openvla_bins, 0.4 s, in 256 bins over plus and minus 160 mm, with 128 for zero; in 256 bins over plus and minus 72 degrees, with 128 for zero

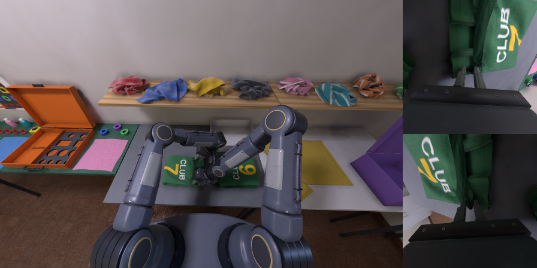R -27 271 747, -52 55 65, 85 37 36, 18. L -20 157 852, -50 57 66, -87 -36 -35, 18. Base. Head 0 48. Camera 771, 0 -67 -74

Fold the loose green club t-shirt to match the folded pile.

140 128 128 128 132 125 41 139 128 128 128 131 125 41 128 128 128 128 128
